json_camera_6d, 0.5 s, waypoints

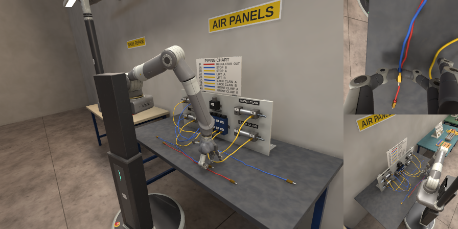R 220 308 1121, 10 94 31, 67 -30 68, 5, tips 0 -17 159, 30 101 174, 0 11 161, -30 104 173. Base. Camera 701, -10 -95 -31
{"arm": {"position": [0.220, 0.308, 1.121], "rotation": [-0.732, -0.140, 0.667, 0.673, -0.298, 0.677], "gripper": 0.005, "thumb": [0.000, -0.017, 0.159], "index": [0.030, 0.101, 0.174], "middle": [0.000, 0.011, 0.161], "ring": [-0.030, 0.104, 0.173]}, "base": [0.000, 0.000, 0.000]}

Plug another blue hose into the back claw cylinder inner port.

{"arm": {"position": [0.180, 0.315, 1.093], "rotation": [-0.732, -0.145, 0.666, 0.675, -0.295, 0.677], "gripper": 0.000, "thumb": [0.000, 0.001, 0.146], "index": [0.030, 0.100, 0.174], "middle": [0.000, -0.017, 0.140], "ring": [-0.030, 0.100, 0.174]}, "base": [0.000, 0.000, 0.000]}
